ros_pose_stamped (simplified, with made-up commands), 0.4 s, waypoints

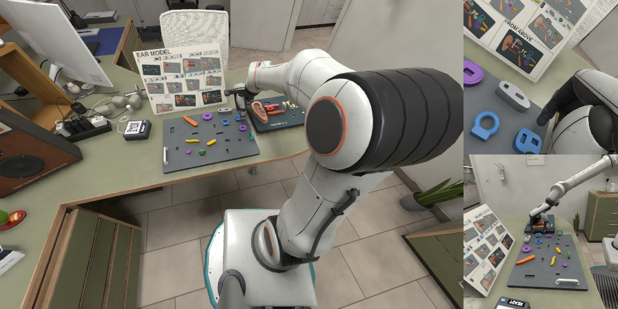R 638 114 65, 0 1 -100, 97 23 0, 28, tips 22 32 176, 22 101 178, 9 61 105, -14 57 94, -31 55 85. Camera 12 157 602, 56 0 -83, 0 -100 0
pose: {position: {x: 0.6382, y: 0.1136, z: 0.0654}, orientation: {x: -0.620, y: -0.785, z: -0.003, w: 0.001}}
gripper: {position: 0.0282}
thumb: {thumb_x: 0.0215, thumb_y: 0.0319, thumb_z: 0.1764}
index: {index_x: 0.0216, index_y: 0.1013, index_z: 0.1782}
middle: {middle_x: 0.0090, middle_y: 0.0615, middle_z: 0.1053}
ring: {ring_x: -0.0137, ring_y: 0.0571, ring_z: 0.0938}
little: {little_x: -0.0305, little_y: 0.0555, little_z: 0.0847}

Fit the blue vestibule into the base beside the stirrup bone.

pose: {position: {x: 0.6395, y: 0.1128, z: 0.0469}, orientation: {x: -0.620, y: -0.785, z: -0.003, w: 0.001}}
gripper: {position: 0.0284}
thumb: {thumb_x: 0.0217, thumb_y: 0.0319, thumb_z: 0.1765}
index: {index_x: 0.0215, index_y: 0.1010, index_z: 0.1781}
middle: {middle_x: 0.0089, middle_y: 0.0616, middle_z: 0.1056}
ring: {ring_x: -0.0137, ring_y: 0.0573, ring_z: 0.0938}
little: {little_x: -0.0304, little_y: 0.0556, little_z: 0.0844}
